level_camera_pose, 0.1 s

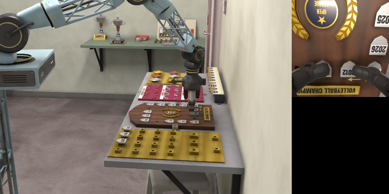R 224 615 1749, 1 100 6, 12 -6 99, 41, tips 0 -32 158, 30 121 160, 0 32 161, -30 124 157. Base. Camera 651, 0 30 95, 100 0 0
R556654687501600506512494599041t500500500i500500500m500500500r500500500 B500500500

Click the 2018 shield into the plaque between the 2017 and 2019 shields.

R548653678501600506512494599038i500504496m500497500
